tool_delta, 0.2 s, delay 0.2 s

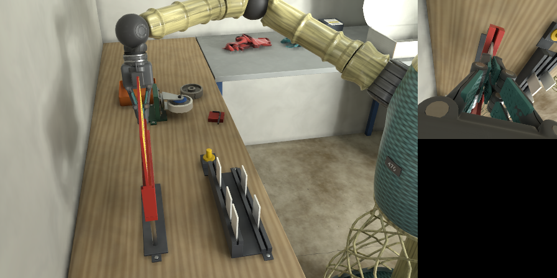R -190 532 931, 5 97 -25, 98 -1 18, 3. Camera 762, 0 55 84, 100 1 0

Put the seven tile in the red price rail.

R497500501500500500497
